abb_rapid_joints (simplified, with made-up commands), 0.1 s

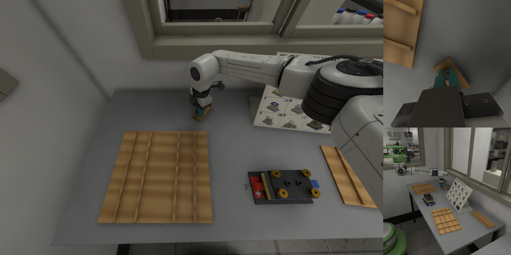R joints 16 82 -106 60 -89 72 101, 897 172 35, 0 0 -100, 84 55 0, 12. Torso joints 467. Base. Camera 511 197 523, 52 2 -85, 3 -100 0
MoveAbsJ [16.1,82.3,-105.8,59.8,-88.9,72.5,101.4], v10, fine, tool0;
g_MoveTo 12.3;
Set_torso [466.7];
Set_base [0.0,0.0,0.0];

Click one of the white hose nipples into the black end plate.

MoveAbsJ [18.2,84.6,-105.2,63.8,-88.3,74.0,103.4], v200, fine, tool0;
g_MoveTo 0.0;
Set_base [-0.1,0.3,0.0];
